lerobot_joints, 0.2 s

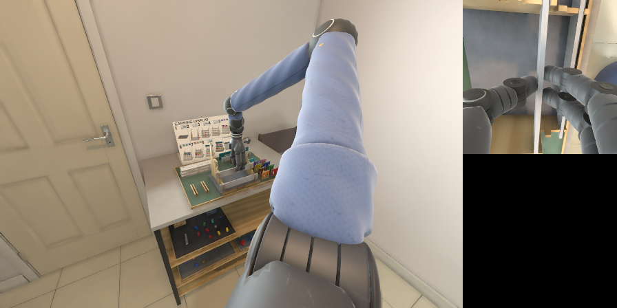R joints -3 121 -31 100 -54 28 -46, 459 -846 110, -5 4 -100, -82 57 7, 3, tips 0 -13 176, 15 12 178, -15 12 178. Torso joints 611. Base. Head -62 28. Camera 95 -90 654, 41 -77 -48, -88 -47 0
{"j1.pos": -2.9, "j2.pos": 121.1, "j3.pos": -31.0, "j4.pos": 99.6, "j5.pos": -54.4, "j6.pos": 27.7, "j7.pos": -45.7, "grip.pos": 2, "thumb_x.pos": 0.0, "thumb_y.pos": -13.3, "thumb_z.pos": 175.6, "index_x.pos": 15.2, "index_y.pos": 11.8, "index_z.pos": 178.0, "middle_x.pos": -15.2, "middle_y.pos": 11.9, "middle_z.pos": 177.9, "t1.pos": 611.1, "forward.pos": 0.0, "left.pos": 0.0, "turn_left.pos": 0.0, "pan.pos": -62.1, "tilt.pos": 28.4}

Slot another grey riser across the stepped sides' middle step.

{"j1.pos": -2.9, "j2.pos": 121.0, "j3.pos": -31.1, "j4.pos": 99.6, "j5.pos": -54.3, "j6.pos": 27.6, "j7.pos": -45.6, "grip.pos": 5, "thumb_x.pos": 0.0, "thumb_y.pos": -16.3, "thumb_z.pos": 175.6, "index_x.pos": 15.2, "index_y.pos": 13.4, "index_z.pos": 177.8, "middle_x.pos": -15.2, "middle_y.pos": 14.9, "middle_z.pos": 177.9, "t1.pos": 611.0, "forward.pos": 0.0, "left.pos": 0.0, "turn_left.pos": 0.0, "pan.pos": -62.0, "tilt.pos": 28.4}
